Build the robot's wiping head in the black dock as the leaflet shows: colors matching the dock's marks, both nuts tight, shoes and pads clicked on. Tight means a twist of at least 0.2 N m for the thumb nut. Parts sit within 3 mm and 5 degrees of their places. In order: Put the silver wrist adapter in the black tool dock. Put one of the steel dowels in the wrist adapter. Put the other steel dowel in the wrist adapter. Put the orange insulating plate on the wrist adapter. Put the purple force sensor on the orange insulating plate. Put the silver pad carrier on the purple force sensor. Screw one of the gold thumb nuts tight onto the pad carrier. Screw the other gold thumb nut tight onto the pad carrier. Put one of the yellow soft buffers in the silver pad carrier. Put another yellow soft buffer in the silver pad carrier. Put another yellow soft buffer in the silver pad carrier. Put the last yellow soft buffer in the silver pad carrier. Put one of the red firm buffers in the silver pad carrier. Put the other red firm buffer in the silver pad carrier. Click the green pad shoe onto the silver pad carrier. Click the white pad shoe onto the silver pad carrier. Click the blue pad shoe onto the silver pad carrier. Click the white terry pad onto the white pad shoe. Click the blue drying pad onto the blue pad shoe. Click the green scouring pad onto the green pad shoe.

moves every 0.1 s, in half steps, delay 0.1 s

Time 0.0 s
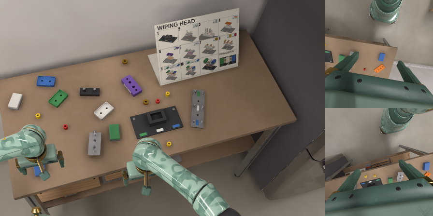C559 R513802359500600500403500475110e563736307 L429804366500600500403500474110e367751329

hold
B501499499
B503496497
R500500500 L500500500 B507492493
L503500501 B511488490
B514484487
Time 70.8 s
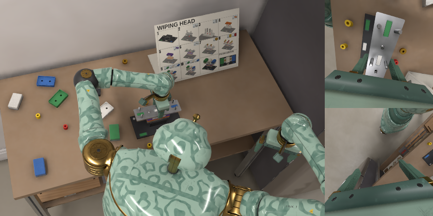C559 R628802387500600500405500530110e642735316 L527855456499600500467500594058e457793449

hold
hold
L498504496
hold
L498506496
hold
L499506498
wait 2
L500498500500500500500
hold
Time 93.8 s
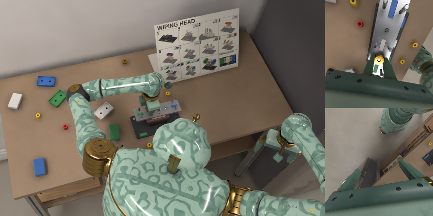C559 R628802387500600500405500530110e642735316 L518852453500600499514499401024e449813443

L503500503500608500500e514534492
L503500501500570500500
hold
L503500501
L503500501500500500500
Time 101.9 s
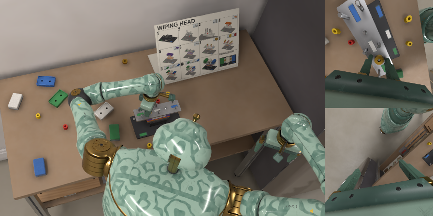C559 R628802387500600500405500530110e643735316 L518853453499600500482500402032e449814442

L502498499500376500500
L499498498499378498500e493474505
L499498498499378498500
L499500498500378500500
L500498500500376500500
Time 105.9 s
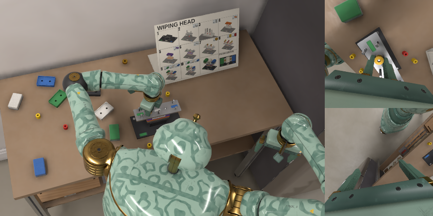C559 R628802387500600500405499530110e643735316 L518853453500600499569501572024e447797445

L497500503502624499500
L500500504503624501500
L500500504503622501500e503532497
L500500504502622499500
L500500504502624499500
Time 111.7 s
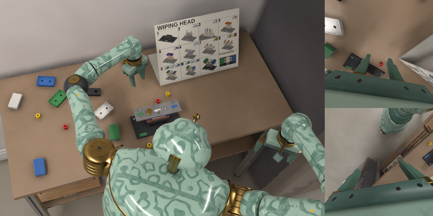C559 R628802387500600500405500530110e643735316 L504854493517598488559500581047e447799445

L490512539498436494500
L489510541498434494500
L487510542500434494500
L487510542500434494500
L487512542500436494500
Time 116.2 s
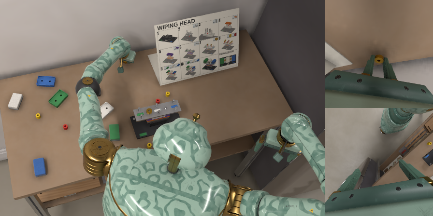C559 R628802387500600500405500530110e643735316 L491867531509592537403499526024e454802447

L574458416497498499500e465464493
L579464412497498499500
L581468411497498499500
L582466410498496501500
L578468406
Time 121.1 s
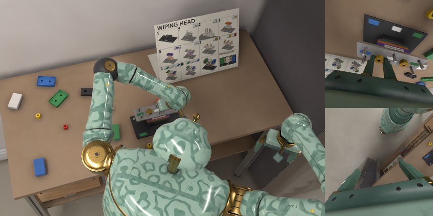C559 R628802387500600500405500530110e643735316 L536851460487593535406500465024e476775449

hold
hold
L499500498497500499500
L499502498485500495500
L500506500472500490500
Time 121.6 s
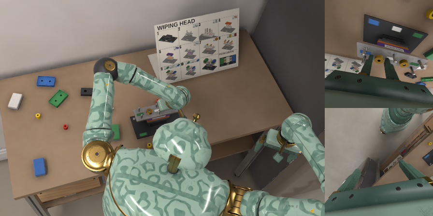C559 R628802387500600500405500530110e643735316 L536851459487593534406500465032e475776450

L502506499466500486500
L502504499466500486500
L502502499467500488500
L502502499469500489500
L500500500482500492500
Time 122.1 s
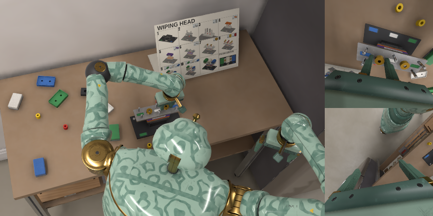C559 R628802387500600500405500530110e643735316 L536852459498600505407500465032e467783450

L499500498
hold
L501498497500500500468
hold
hold
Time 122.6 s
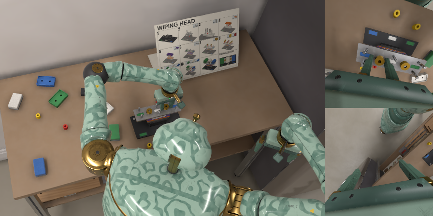C559 R628802387500600500405500530110e643735316 L536852459500600499407500464024e466784450

hold
hold
hold
L501500502500550500500
L501500502500598500500
L501500502502622499500
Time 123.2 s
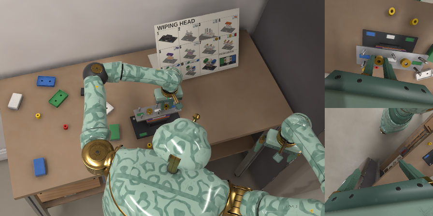C559 R628802387500600500405500530110e643735316 L536852459500600499400500508024e465786450

L501500502502622499500
L501500502503624501500
L501500502502624499500
L501500502502624499500e499540498
L501500502502622499500
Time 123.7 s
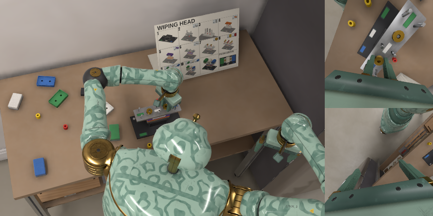C559 R628802387500600500405500530110e643735316 L536852459499600499462501592024e465794450

L501500502502624499500
L501500502502624499500
L501500502501622497500
L502500504501622497500
L502500504501624497500e504540494
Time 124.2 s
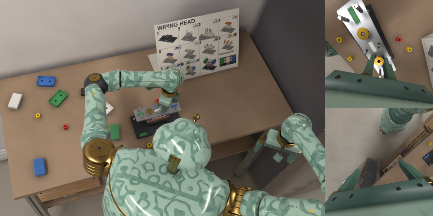C559 R628802387500600500405500530110e643735316 L536852459500600499556501583024e465802449

L502500504502624499500
L502500504504624498500
L502500504503624497500
L502500504501624497500e509540490
L502500504502622499500
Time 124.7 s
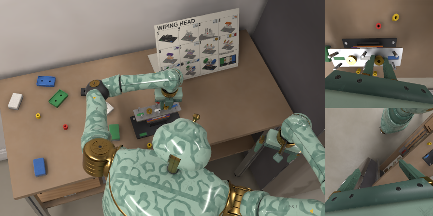C559 R628802387500600500405500530110e643735316 L536853459499600499599500487024e467811447

L503500503503622497500
L503500503503624497500e513540488
L503500503502624499500
L503500503502624499500e505514496
L503500503501624497500e501504497
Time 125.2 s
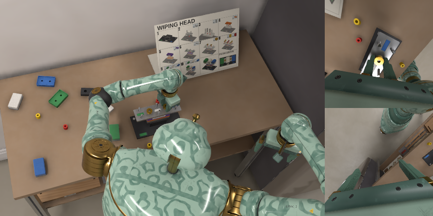C559 R628802387500600500405500530110e643735316 L536853459499600499533500406024e469819445

L503500503501614497500e499504498
L503500503501574497500
L503498503502522499510
L503498503500458500508
L503498501500408500500
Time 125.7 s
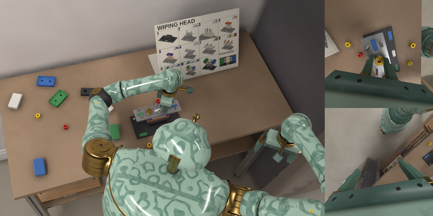C559 R628802387500600500405500530110e643735316 L536853459499600500492499400032e469818446

L499498498500384500500
L499498498502378499500
L499498498499378498500e490470506
L500498500499378498500
L500498500500380500500
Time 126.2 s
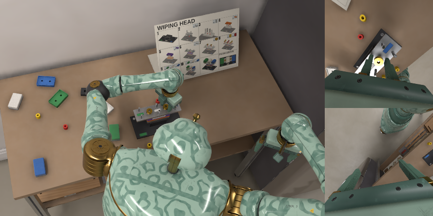C559 R628802387500600500405500530110e643735316 L536852459500600500589500455032e466809448

L500498500500380500500
L499498498498378501500
L499498498498380501500e498472505
L500498500500380500500
L500498500500378500500
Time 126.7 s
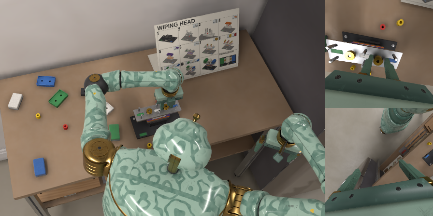C559 R628802387500600500405500530110e643735316 L537852459500600500587500549032e465800450

L497498499500378500500
L497498499498378501500
L499498498498380501500
L502498499500380500500
L500498500500380500500
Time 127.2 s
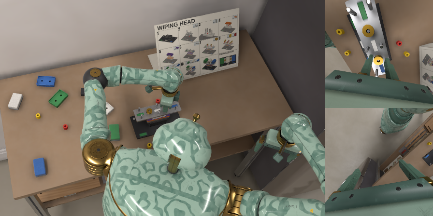C559 R628802387500600500405500530110e643735316 L536852459500600500497500600032e465791450

L500498500500378500500
L499498498500378500500
L499498498500378500500e499474498
L499498498499378498500
L500498500499380498500
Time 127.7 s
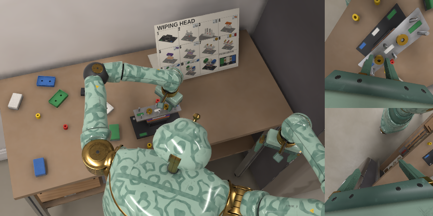C559 R628802387500600500405500530110e643735316 L536852459500600500410500543032e466783450

L500498500500380500500
L500498500498386501500
L499498498498426501500
L499498498500480500468
L499500498500544500500
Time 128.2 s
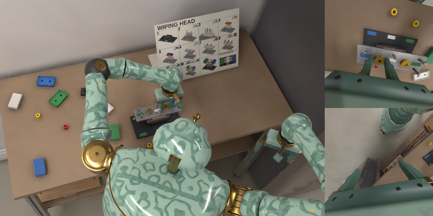C559 R628802387500600500405500530110e643735317 L536852459499600500404499471025e468777449

L502500499499594498500
L502500499500618500500
L502500499502624499500
L502500499501624497500
L502500499500624500500
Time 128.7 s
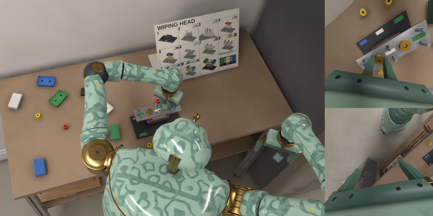C559 R628802387500600500405500530110e643735316 L536852459500600500421500562024e466785450

L501500502500624500500
L501500502499622498500
L501500502501622497500
L501500502502622499500
L501500502502622499500
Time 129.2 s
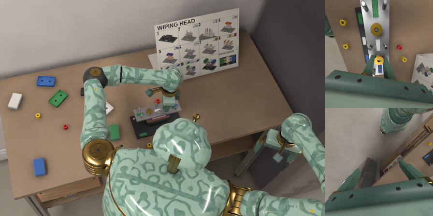C559 R628802387500600500405500530110e643735316 L536852459500600499518501598024e465793450

L501500502502624499500
L501498502501624497500
L502498504501622497500e500540496
L502498504502622499500
L502500504502622499500
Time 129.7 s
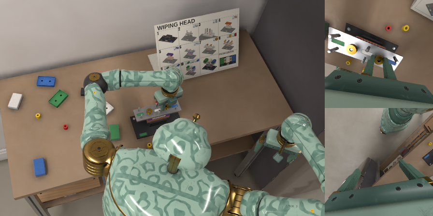C559 R628802387500600500405500530110e643735316 L536852459499600499598501518024e465802449

L502500504501622497500
L502498504501622497500
L503498503501622497500
L503500503501622497500e510542492
L503498503503622497500
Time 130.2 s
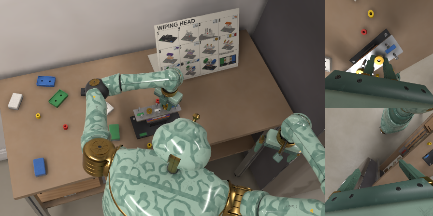C559 R628802387500600500405500530110e643735316 L536852459499600499570500428024e467810448

L503498503503622497500
L503498503501622497500
L503498503502614499500e514538488
L503498503502574499500
L503498503501530497500
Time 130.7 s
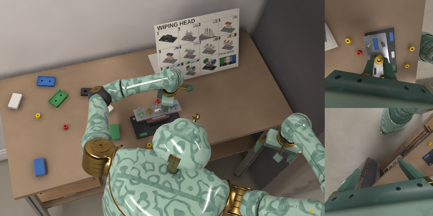C559 R628802387500600500405500530110e643735316 L536852459499600499482499402024e469818445

hold
hold
L500500500500500500500
hold
hold
hold
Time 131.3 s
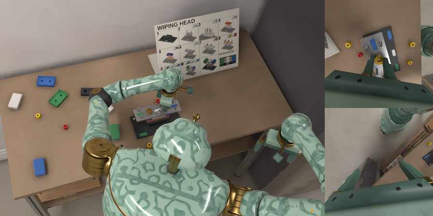C559 R628802387500600500405500530110e643735316 L536852459500600500479499402024e469819445

L500500500
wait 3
L500500500500492500510
L503498501500452500508
L503498503500408500500
L503498501500382500500
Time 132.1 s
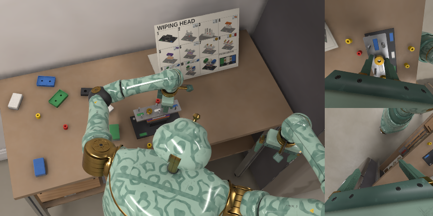C559 R628802387500600500405500530110e643735316 L536852459500600500522500402032e468816446

L500498500500378500500e490468508
L499498498499378498500
L499498498499380498500
L500498500500380500500
L500498500498378501500
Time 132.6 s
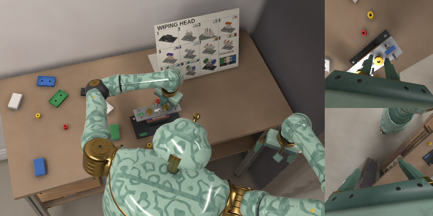C559 R628802387500600500405500530110e643735316 L536852459500600500593500464032e466807448

L499498498498378501500
L499498498500380500500e495472504
L499498498500380500500
L500500500498380501500
L500500500498378501500
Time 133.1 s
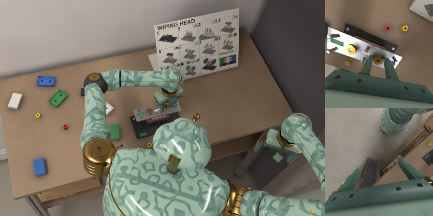C559 R628802387500600500405500530110e643735316 L536852459500600500567500574032e465798450

L500498500500378500500
L499498498500380500500
L499498498500380500500
L499498498500378500500
L500498500500378500500
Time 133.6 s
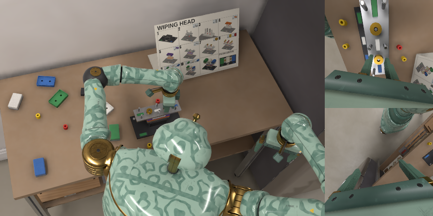C559 R628802387500600500405500530110e643735316 L536852459500600500475500597032e465789450

L498498501498380501500e502474499
L498498501497380499500
L499500498500380500500
L499498498500378500500
L499498498500378500500
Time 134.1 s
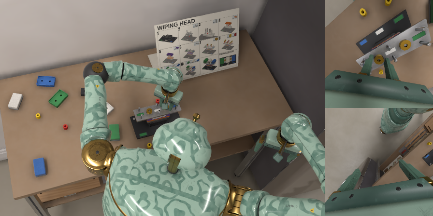C559 R628802387500600500405500530110e643735316 L536852459500600500403500523032e467781450

L500498500500386500500
L500498500500428500500
L500498500500480500468
L499500498500542500500
L499500498500590500500
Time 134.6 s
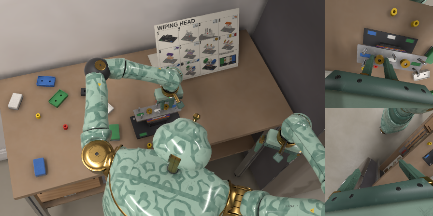C559 R628802387500600500405500530110e643735317 L536852459500600500402500481024e467777449

L502500499500614500500
L502500499500618500500
L502500499500618500500
L500500500500618500500
L500500500499616498500
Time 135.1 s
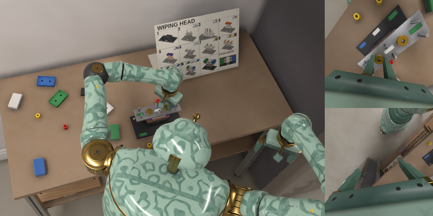C559 R628802387500600500405500530110e643735316 L536852459500600500433500574024e466786450

L500500500500616500500
L500500500500616500500
L500500500502616499500
L499500503501616497500
L499500503500616500500
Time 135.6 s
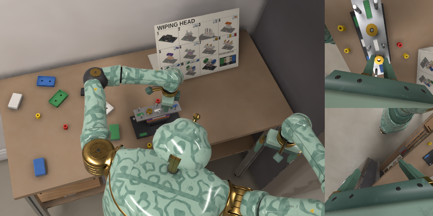C559 R628802387500600500405499530110e643735316 L536852459500600499541501591024e465794450

L499500503502616499500e501538497
L501500502502616499500
L502500504502616499500
L502500504502616499500
L502500504501616497500
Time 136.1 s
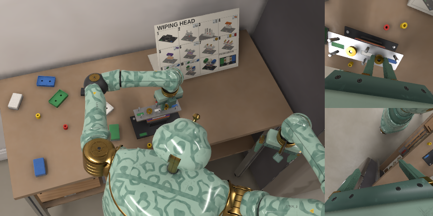C559 R628802387500600501405500530110e643735316 L536852459499600499598501521024e465802449

L502500504501618497500
L502500504502616499500
L502500504502616499500e508540493
L503500503501616497500
L503500503501618497500
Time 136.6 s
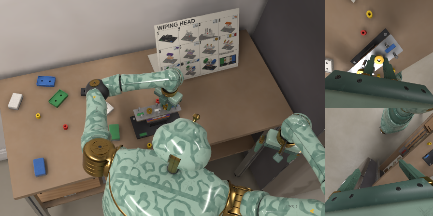C559 R628802387500600500405500530110e643735316 L536852459499600499567500426024e467811448

L503500503501616497500
L503500503501616497500
L503500503501616497500
L504500500501608497500e514538488
L504500500501570497500
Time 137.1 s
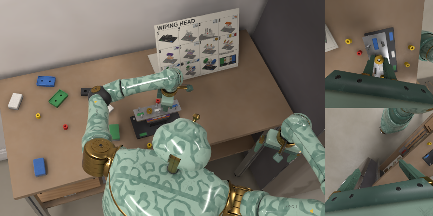C559 R628802387500600500405500530110e643735316 L536852459499600499471499404024e469819445

hold
hold
hold
L500500500500500500500
hold
hold
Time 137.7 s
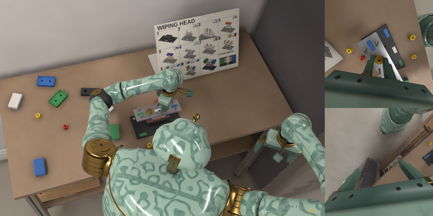C559 R628802387500600500405500530110e643735316 L536852459500600500459500409024e469820445

hold
L500500500500500500500
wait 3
L503500501500450500510
L504500500500400500508
L505500502500378500500
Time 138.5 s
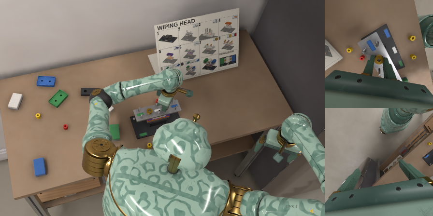C559 R628802387500600500405500530110e643735316 L536852459500600500491500400032e468817446

L502498499500378500500e491468510
L499498498500378500500
L499498498499378498500
L500498500499378498500
L500498500498380501500
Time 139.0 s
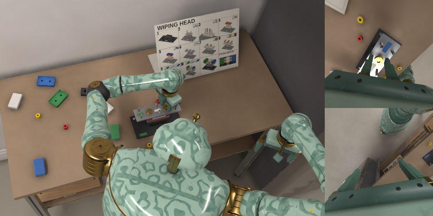C559 R628802387500600500405500530110e643735316 L536852459500600500578500438032e466808448

L499498498498380501500e496470506
L499500498500378500500
L499500498500378500500
L500498500500378500500
L500498500500380500500
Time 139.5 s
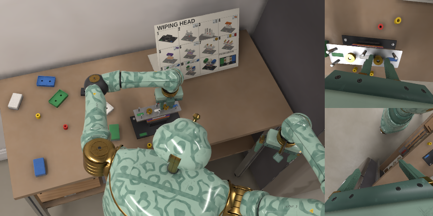C559 R628802387500600500405500530110e643735316 L536852459500600500586500551032e465799450

L500498500500380500500
L499498498497378499500
L497500499497378499500
L497500499500380500500
L500498500500380500500e504474500
